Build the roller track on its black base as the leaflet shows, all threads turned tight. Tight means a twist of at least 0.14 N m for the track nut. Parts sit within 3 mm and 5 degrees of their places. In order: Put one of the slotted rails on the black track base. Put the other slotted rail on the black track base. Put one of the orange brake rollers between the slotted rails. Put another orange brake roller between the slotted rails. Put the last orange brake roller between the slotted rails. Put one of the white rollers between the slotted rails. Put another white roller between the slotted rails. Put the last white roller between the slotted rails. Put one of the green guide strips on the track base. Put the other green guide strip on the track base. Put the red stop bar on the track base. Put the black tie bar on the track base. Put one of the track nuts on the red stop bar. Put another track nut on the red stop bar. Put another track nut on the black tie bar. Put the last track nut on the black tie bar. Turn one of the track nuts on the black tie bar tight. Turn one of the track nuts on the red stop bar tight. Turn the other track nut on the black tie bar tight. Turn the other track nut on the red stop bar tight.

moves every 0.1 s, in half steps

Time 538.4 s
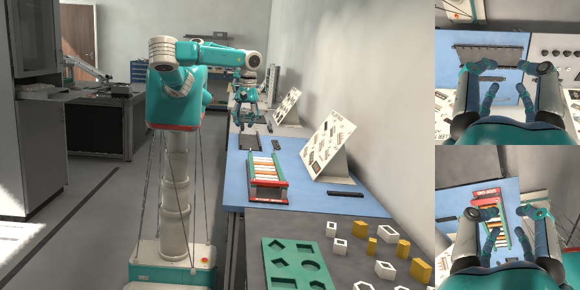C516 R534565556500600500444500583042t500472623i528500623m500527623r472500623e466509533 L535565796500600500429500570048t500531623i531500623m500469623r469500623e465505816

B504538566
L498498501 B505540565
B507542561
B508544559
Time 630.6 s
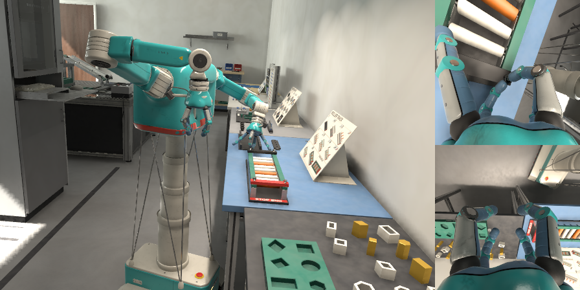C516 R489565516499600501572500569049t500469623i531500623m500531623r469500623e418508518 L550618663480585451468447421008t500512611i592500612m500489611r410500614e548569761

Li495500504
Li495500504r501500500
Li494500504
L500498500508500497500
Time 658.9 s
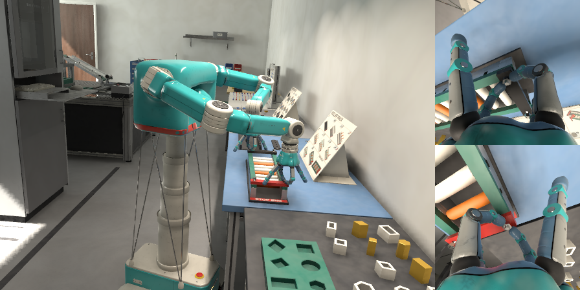C516 R574621559500600500529500404014t500486610i585500617m500513610r415500617e505557539 L550621663500600499471501596013t500514610i582500620m500487610r417500618e568549732

Lt500502500i502500499m500498500r498500499
R498496501500498500500i501500499r498500499 Li501500499
R497498500500468500500i505500496m500501501r494500496 L498498501500468500500i501500499r498500498
R497498500500424500500t500499501i507500494m500502501r492500494e500490497 L498498501500424500500i508500495r493500495
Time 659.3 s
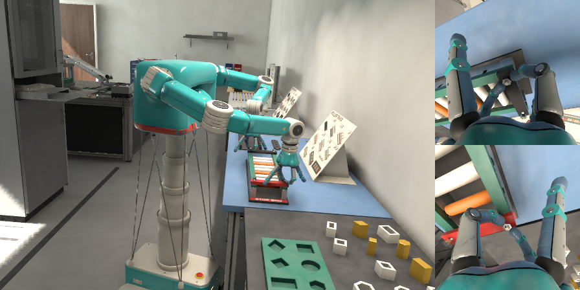C516 R573621559499600501545501410016t500485610i586500617m500514610r411500614e505557539 L550621663500600499455501589016t500515610i582500619m500485610r415500617e568549732

R498496501500398500500 L498496501500398500500t500501501i511500492m500499501r491500494
R498494501500390500500r495500496 L498496501500390500500i511500492r492500494
R498498501500390500500i504500497r497500497 L497498500500390500500i507500494r494500495
R499498498500390500500i505500496r498500498 L499498498500390500500i504500496m500499500
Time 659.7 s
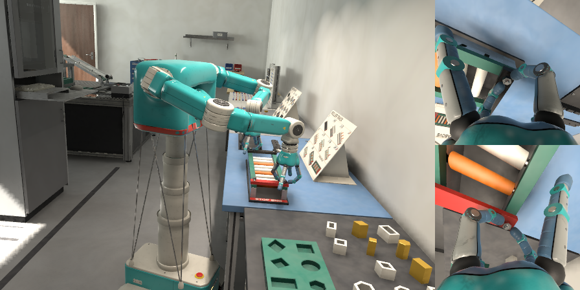C516 R574621559499600500595501470018t500484611i589500615m500516611r405500610e506556539 L550621663500600500404500529018t500516611i594500611m500485611r406500610e566554733

R498496501500390500500i509500493r499500499e502490499 L498498501500390500500i503500498
R498496501500390500500r497500497 L498498501500390500500
R498496501502390499500 L497498500497392500500
R497498500502392499500t500502500i503500497m500499501r497500498 L497498500500392500500t500498500m500501500
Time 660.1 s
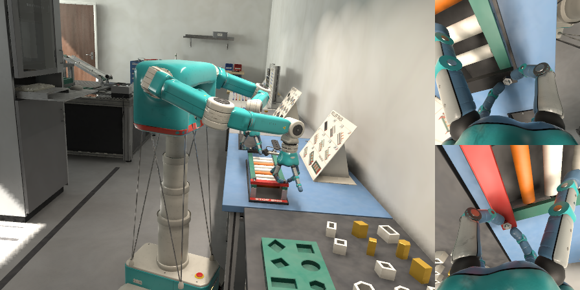C516 R573621559500600500587500549018t500484611i595500610m500516611r406500611e506554538 L550620663500600499413500451018t500516611i596500608m500484611r404500609e564560734

R498498501500390500500t500501499m500499499 L497498500500390500500t500499499m500502499
R500498500500394500500t500507496i499500500m500490494r500500499e504490502 L500498500500392500500t500493495i497500502m500511493r502500502
R500496500500456500500t500504500i502500498m500496500r499500499 L498498501500454500500t500486490i495500504m500520484r505500504
R497496500499542498500t500505497i502500498m500492496r501500501 L498498501500542500500t500498502i501500499m500501502r499500499
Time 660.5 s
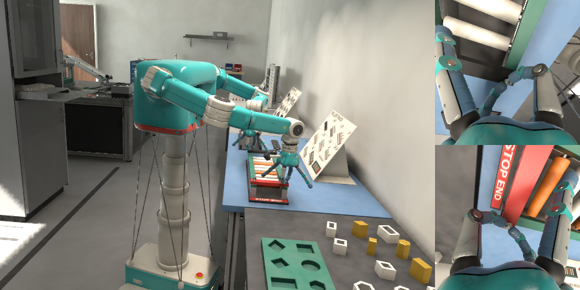C516 R574621559500600500555500583010t500488610i592500612m500511609r405500609e506553538 L550621663500600500446500416009t500511609i593500611m500489608r407500611e563565735

R498498501499594498500t500509493i500500499m500487490r503500503 L498496501499596498500t500498499i501500500m500505498r501500500
R498498501500608500500i497500503m500486488r505500504 L498498501499610498500t500493495i496500503m500512492r504500503
R498498501500610500500t500509494i496500503m500486490r505500504 L498498501502610499500t500491492m500515488
R498498501500610500500i496500503m500487491r505500504e501502502 L498498501502610499500t500491494i495500504m500514490r505500504
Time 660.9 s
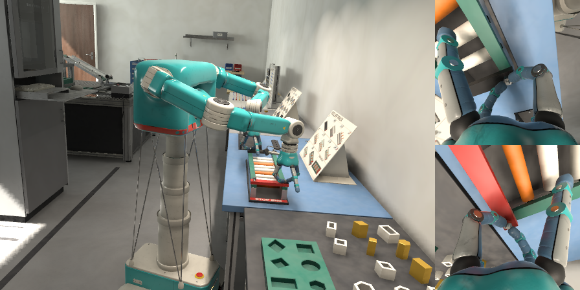C516 R573621559500600500598500519009t500489610i588500615m500511609r409500613e506555538 L550620663501600500402501480008t500511609i590500613m500489609r410500613e565559734

R498498501500610500500t500508495m500488492r505500504 L498498501500610500500i495500504m500513491r506500504
R500498503500610500500t500507495i496500502m500489492r506500504 L498498501500608500500t500493495i494500504m500512492r506500504
R500498503500610500500t500507496i498500501m500490493r506500504 L500498503500608500500t500493496m500511493r506500504
R500498503500610500500t500506496m500491494 L500498503500610500500t500494496i495500503m500510494r505500503
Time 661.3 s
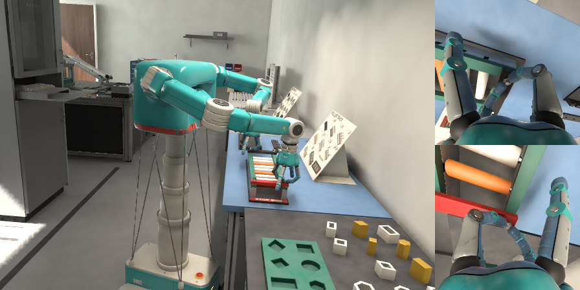C516 R573621559499600500581500442009t500489610i584500617m500511609r416500618e506556539 L550620663500600499418501557008t500511610i585500617m500489609r416500618e567553733

R500498503500610500500t500503499m500496498r499500500e498506501 L500498503502610499500t500497498i501500500m500505497r501500500
R500498503500606500500t500499500m500501500r497500498 L500498503502608499500t500501500i503500498m500500499r497500498
R501498502500544500500t500498500m500502500r497500498 L500498503500546500500t500502500m500498500
R501498502500458500500t500497500m500503500 L498498501500458500500t500503500i502500498m500497500
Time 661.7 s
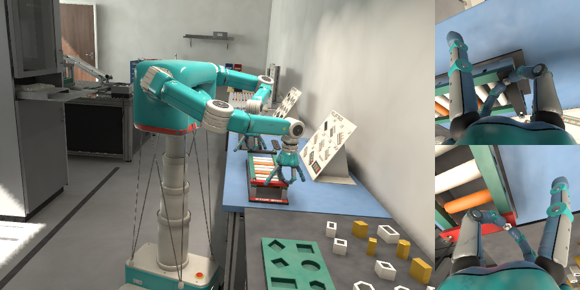C516 R574621559499600500546501411012t500487610i585500617m500512609r414500617e506557539 L550620663500600499454501589012t500512610i585500618m500487610r415500617e568549732

R498496501499406498500 L498498501500404500500i502500498m500498500
R497496500500392497500i501500499r499500499e501490494 L497498500500392500500i504500497
R499496498500390500500t500499500i506500496m500502501r495500496 L499498498500390500500
R498496501500390500500i509500494m500502501r493500494 L499498498498390501500i505500496r498500499
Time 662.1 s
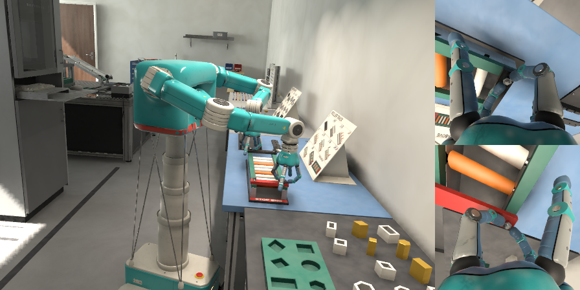C516 R574621559500600500595500470016t500485610i589500615m500514610r411500614e506555538 L550621663500600500404500529015t500514610i585500618m500486610r414500616e566554733

R498498501500390500500r493500495 L498498501498390501500t500501500r495500497
R498498501500390500500t500499501i505500496r495500496 L498496501500390500500t500502501i511500491m500499501r493500495
R500496500500390500500i503500497m500501501r497500497e503490500 L497496500500390500500i511500492r493500495
R498496501500390500500t500501501i503500497m500499501r498500498 L497498500500390500500t500499501i510500492m500500501r494500495
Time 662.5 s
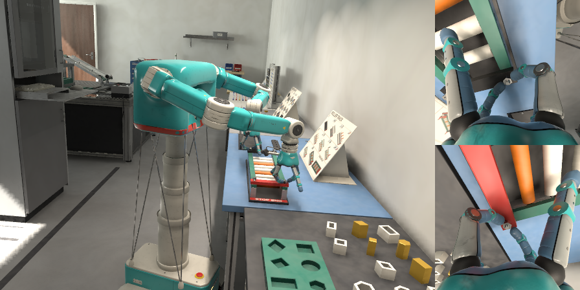C516 R574621559500600500587500549018t500484611i594500611m500516611r405500610e506554538 L550620663500600500413500450017t500516611i592500612m500485610r406500611e565560734

R497496500500390500500t500501500m500499500 L498498501500390500500t500499500m500501500
R497498500500394500500t500507496i501500499m500490494r502500502 L498498501500394500500t500494496i501500499m500509494r500500499
R499498498500454500500t500504500i503500497m500496500r499500500 L498498501500456500500t500497500i501500499m500503500r499500499
R498496501500542500500t500505497i502500498m500492496r502500501 L498498501499542498500t500495497i499500500m500507496r500500499
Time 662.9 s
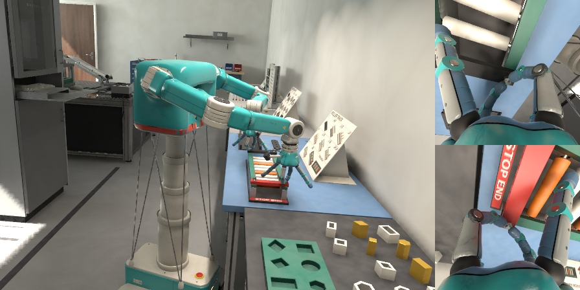C516 R574621559500600500555500584010t500488610i592500612m500511610r404500609e506554538 L550620663500600500446500416010t500512610i595500610m500489609r407500611e563564735

R498498501500594500500t500508494i499500500m500487491r505500504e500500500 L500496500500594497500t500491494i497500503m500513491r501500501
R498498501500608500500i497500502m500488490r506500505 L498498501502608499500t500489492i495500504m500515488r504500503
R498498501500610500500t500508495i496500503m500488492r505500504 L498498501500610500500t500490493i495500504m500515489r505500504
R498498501500610500500t500507495i497500502m500490493r503500502 L498498501500610500500t500491494i495500504m500514490r505500504
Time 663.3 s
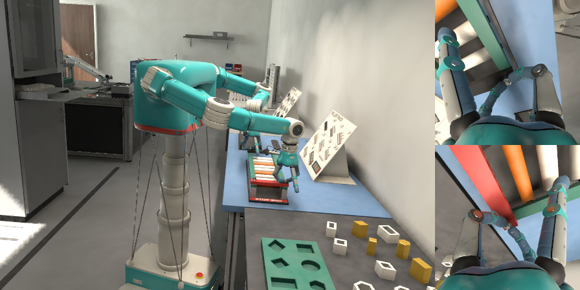C516 R573621559500600500598500519009t500489610i586500617m500511610r412500616e506554538 L550620663501600499402501480008t500511610i590500613m500489609r411500615e565559734

R498498501500610500500t500506496m500491494r502500502e498504501 L498498501500610500500t500492495i494500504m500512492r505500504
R498498501500610500500m500492495r502500501 L498498501500610500500t500493495i494500504m500511492r503500502
R500498503500610500500t500505497i501500499 L498498501502610499500t500494496i494500504m500510493r502500501
R500498503500610500500i502500498m500493496 L498498501502610499500t500495496i495500503m500509494
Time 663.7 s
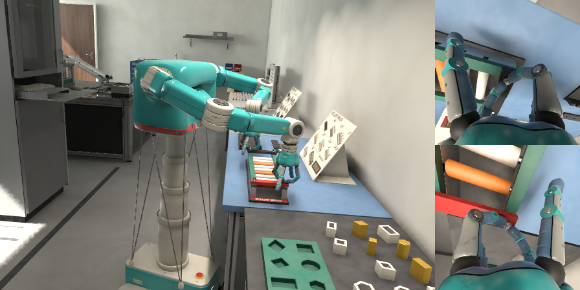C516 R573621559500600500581500442009t500489610i582500619m500511610r418500619e506556539 L550620663501600500418501558008t500511610i584500618m500489609r415500617e567553733

R500498503500610500500t500502499i501500499m500497498e501504502 L498498501500608500500t500498499i499500500m500504498
R500498503500606500500t500499500i502500499m500501500r496500497 L500498503500606500500t500501500i503500498m500499500r499500500
R501498502500544500500t500498500m500502500 L500498503500546500500t500502500m500498500
R500498500500458500500t500497500m500503500 L498498501500458500500t500503500m500497500
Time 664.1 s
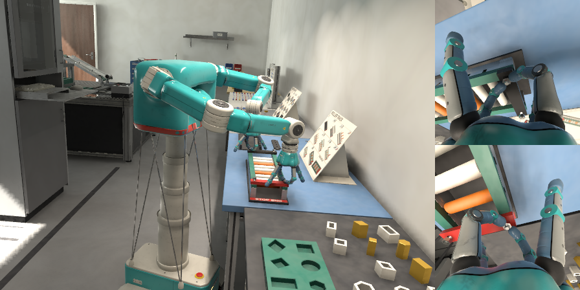C516 R574621559499600500546501411012t500487610i582500619m500512610r419500620e506556539 L550621663500600499454501589012t500513610i585500617m500487610r414500617e568549732

R498498501500406500500 L498498501500404500500
R497496500500392500500r495500497 L498498501500392500500m500499500
R497496500499390498500t500499500i506500496m500502500r492500495e499488496 L499496498500392500500
R498496501499390498500i508500494m500502501r489500492 L497496500500390500500t500501500i504500497r496500497
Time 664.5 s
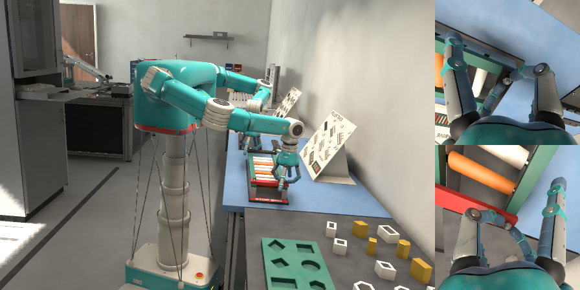C516 R573621559500600500595500470016t500485610i586500617m500514610r414500617e506555538 L550620663500600500404500529015t500514610i586500617m500486610r414500617e566554733

R500496500500390500500t500499501i506500496 L497498500500390500500t500501501i507500495m500499501r493500495
R500498500501390502500i508500493r495500496 L497498500498390501500t500501501i508500494
R498498501500390500500r497500497 L500498500500390500500t500501501i506500495m500498501r494500495
R498496501500390500500t500502500i507500494m500499500r494500495 L498498501500390500500t500499501i505500496m500501501r495500495
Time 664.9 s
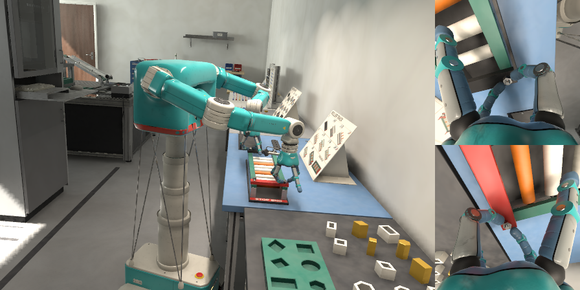C516 R574621559500600500587500549018t500484611i593500611m500515611r410500614e506554538 L550620663500600500413500450017t500516611i594500611m500485611r407500612e565560734

R497496500500390500500t500501499i504500497e502490499 L498498501499390498500t500499500m500501500
R498496501500392500500t500506496i499500501m500491495r496500497 L498498501499394498500t500494496i499500501m500510494r500500499
R498496501500456500500t500503500i500500499m500496500r497500497 L497498500500456500500t500488491i496500503m500518486r503500503
R498498501500542500500t500505498i499500501m500493496r500500499 L497498500500542500500t500485488i494500505m500521482r504500503
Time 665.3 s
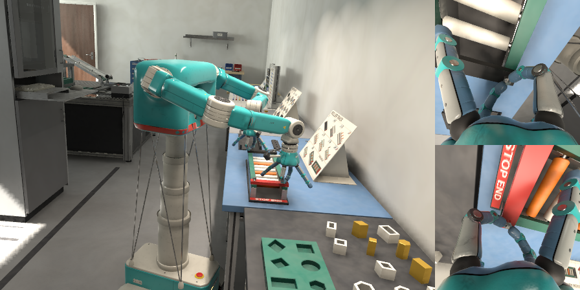C516 R574621559500600500555500583010t500488610i594500610m500511609r405500610e506553538 L550621663500600500446500416009t500512609i593500611m500489608r406500611e563564735

R497498500500594500500t500504498i496500503r502500502 L500496500500594500500t500489492i495500504m500515488r505500504
R497500500500610500500m500494497r505500504 L500496500500608500500t500491494i495500504m500514490r505500504
R498500501500610500500t500505497i495500504m500493496e500502500 L500496500500610500500i495500504m500513491r506500504
R498500501500610500500i495500504r505500504 L498496501499610498500t500492495i494500504m500512492r506500504
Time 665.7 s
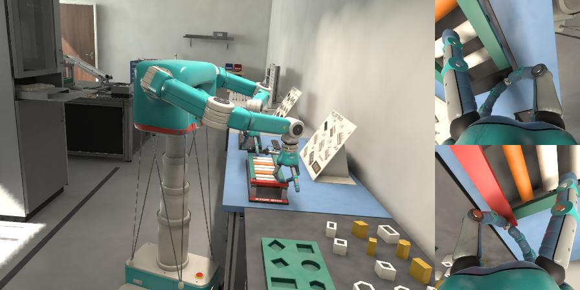C516 R574621559500600500598500519009t500488610i590500613m500511609r409500613e506554538 L550621663500600499402500480008t500511610i588500616m500489609r413500616e565558734

R498498501500610500500t500506496i494500504m500492495r505500504 L498496501500610500500t500493495m500511492r506500504
R498500501500610500500t500507496i494500504m500491495r506500504 L498498501502610499500t500494495m500510493r506500503
R500500503500610500500t500507495i495500503m500490494 L498498501502610499500t500495496i496500502m500509494r506500503
R500500503500610500500i495500503m500491494e500504503 L498498501500610500500t500496497m500508495r505500503
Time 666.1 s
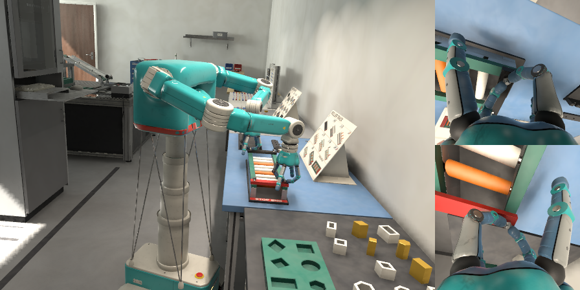C516 R573621559499600500581501442009t500488610i584500618m500511609r416500617e506556539 L550620663501600500418501558008t500511610i582500619m500489609r420500619e567553733

R500500503500610500500t500503498i499500500m500496498r499500499 L498498501500610500500t500498499i499500500m500504498r499500500
R500498503500608500500t500499500i503500498m500501500r497500498 L498498501500608500500t500501500i502500499m500500499r496500498
R500500503500576500500t500498500m500502500 L498498501502578499500t500502500m500498500
R498500501500534500500t500497500m500503500 L498498501500534500500t500503500m500498500
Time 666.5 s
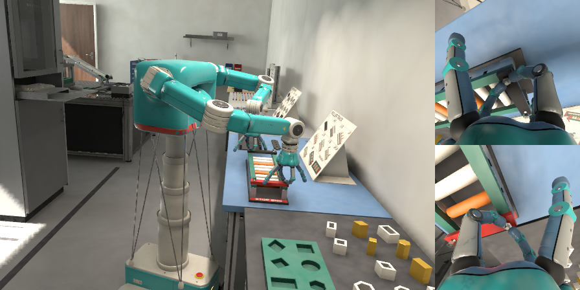C516 R574621559499600501530501405012t500487610i585500616m500512609r413500616e505557539 L550621663501600500470500595012t500513610i583500618m500487609r417500618e568548731

L498496501m500498500
hold
R500496500i502500499r498500499
R500496500t500499501i506500496m500502501r494500496 Li502500499r498500499
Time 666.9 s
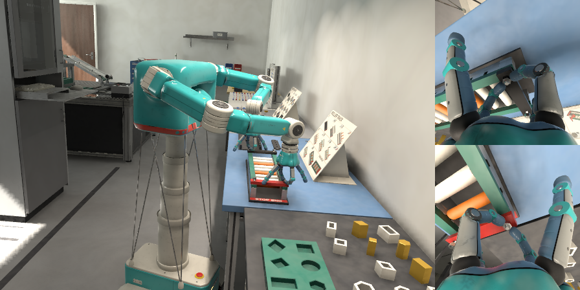C516 R573621559499600501529501404015t500485610i587500615m500514609r411500615e505557539 L550620663500600499470501595015t500514610i584500618m500486609r417500618e568548732

Ri507500495r493500495 Lt500501501i507500495m500499501r493500495
Rt500499501i507500495r495500495 L499498498i509500494m500498501r490500493
R498496501499486498500i505500496m500501501r496500497 L498498497500486500500t500501501i508500494r491500493
R498496501499446498500m500501501r497500497 L496498498500446500500i506500495m500499501r493500495
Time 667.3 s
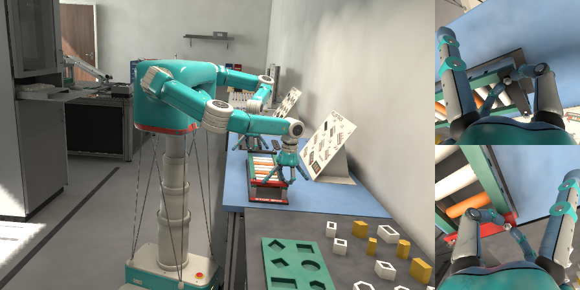C516 R574621559500600500538500407018t500484611i595500610m500515610r406500611e505557539 L550620663500600499462501592017t500515611i593500612m500485610r407500611e568549731

R499496498500410500500i501500499 L497498500500410500500t500501500i504500496m500499501
R499498498500394500500i501500499e504488499 L497498500500394500500r498500498
R498498501500390500500r499500499 L498498501500390500500i502500498
R498496501500390500500 L498498501500390500500i502500498
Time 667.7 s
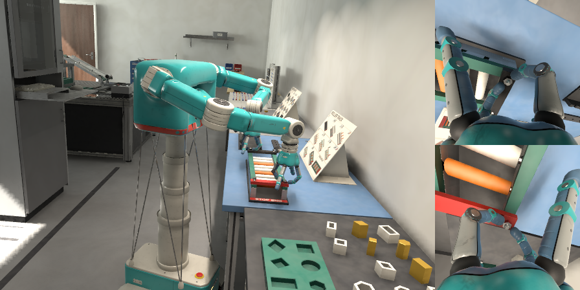C516 R574621559500600500592500461018t500484611i595500610m500516611r404500608e506555539 L550620663500600500408500539018t500516611i592500612m500484611r405500609e567553732

R498496501500390500500i502500498 L497498500500390500500i502500498r499500499
R498496501500390500500 L497498500500390500500
R498498501500390500500 L498498501500390500500i504500496
R498498501500390500500e502490499 L498498501500392500500
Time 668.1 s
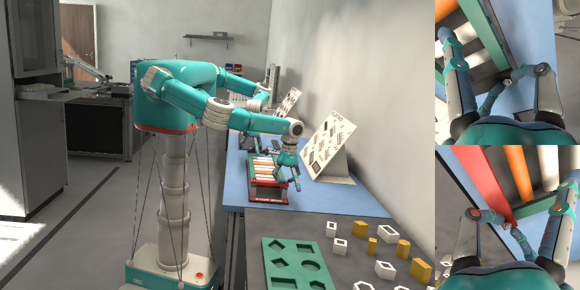C516 R574621559500600500592500540018t500484611i595500610m500516611r404500608e506555538 L550620663500600500409500459018t500516611i591500613m500484611r404500608e565559733

R498496501500390500500t500504500i501500499m500496500 L498498501500392500500t500495500m500505500
R498496501500390500500t500504498m500495497r501500501 L497498500500390500500t500497498m500506497r501500501
R498498501500418500500t500501500m500499500r499500500 L497498500499416498500t500490493i502500498m500515489r503500503
R499498498500498500500t500503499m500496498r500500501 L498498501499498498500t500486489i499500501m500522481r505500504
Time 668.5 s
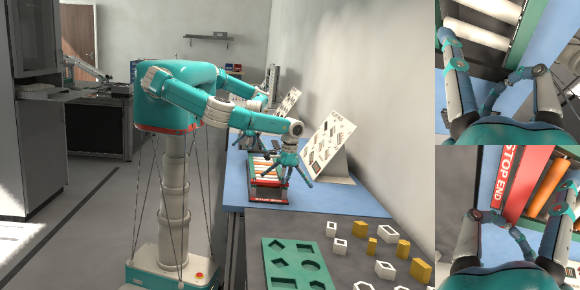C516 R574621559500600500550500587012t500487610i594500610m500513610r403500608e506553538 L550621663501600500451500413009t500511608i591500613m500488609r405500610e563564734

R497496500500574500500t500508494i499500500m500488492r504500503 L497496500500574500500t500489492i497500503m500519484r505500504
R497498500500606500500t500513490i497500503m500481485r506500505e500502500 L497496500500606500500t500492495i496500503m500515489r505500504
R498498501500610500500t500510492i494500505m500485489r505500504 L497496500500610500500t500493496i496500503r505500504
R498498501500610500500t500506496i494500504m500491494r505500504 L499496498500610500500t500494496i496500502m500513490r506500504
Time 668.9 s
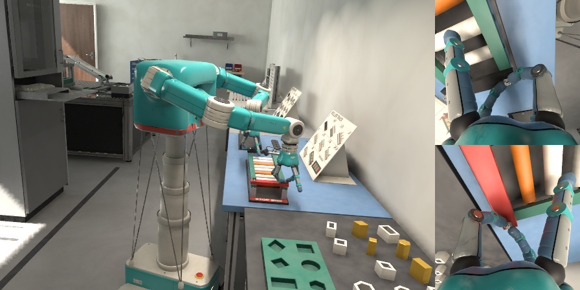C516 R574621559500600500596500529009t500488610i590500614m500511609r409500613e506554538 L549621663500600500405500470008t500510609i587500616m500488610r411500615e565559734

R498498501500610500500i495500504r505500504 L499496498500610500500t500495496m500512491r506500504
R498498501500610500500t500505496i496500503m500493495r506500504 L500496500499610498500t500496497i498500502m500511492r506500504
R500498503500610500500i496500503r506500504e498502501 L500496500499610498500i495500503m500510493r506500503
R500498503500610500500i498500501m500494496r506500504 L499498498502610499500t500496497i494500503r506500503
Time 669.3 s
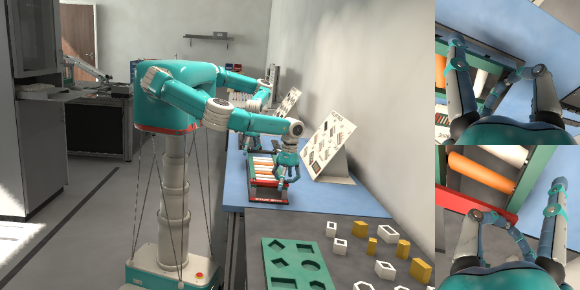C516 R573621559499600500587501450009t500488610i584500618m500510609r415500617e506555538 L550620663501600499413501549008t500511609i582500619m500489610r419500619e566554733

R500498503500610500500t500503498i500500499m500496498r502500502 L500498500502610499500t500497498i498500501m500506496r502500501
R500498503500610500500t500501500m500499500r498500499 L498498501500610500500t500499499i503500498m500501499r497500499
R500498503500582500500t500499500m500501500r497500498 L498498501500582500500t500501500i505500497m500498500r496500498
R500498503500502500500t500497500i504500497m500503500e500496500 L500498500500502500500t500502500m500497500
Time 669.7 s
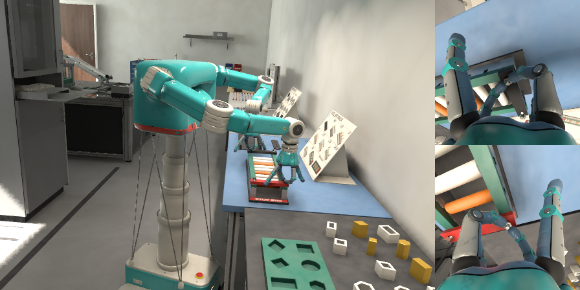C516 R573621559499600501540501408011t500488610i581500620m500512609r415500617e505557539 L549620663500600499459501591010t500512609i583500618m500488610r417500619e568549731

R500500500500426500500e499490498 L500498500500428500500t500502500i502500499m500497500
R499498498499394498500r499500499 L498498501500396500500
R497496500499390498500t500499501i509500494m500502501r495500496 L497498500500390500500
R498496501500390500500t500499500m500502501r493500494 L497496500500390500500
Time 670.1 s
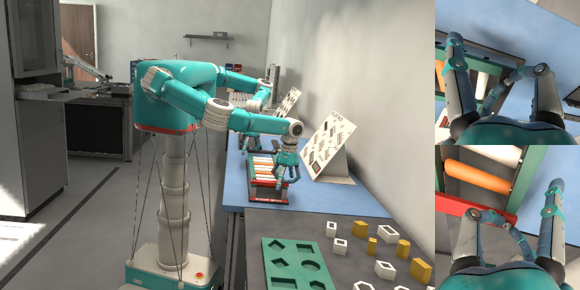C516 R573621559500600500592500461015t500485611i585500618m500514610r412500615e506555538 L550620662501600500408501539014t500514609i585500617m500486610r417500618e567553732

R500496500500392500500t500499501i512500491r492500494 L498496501498390501500r499500499
R500496500500390500500i507500494m500502501r494500495 L498498501498390501500t500501501i506500496m500499501r493500496
R498496501500390500500i506500495r496500497e502488499 L498498501500390500500t500502501i509500494r490500493
R498496501500390500500i503500497m500501501 L497498500500390500500t500502501i509500493m500499501r491500493
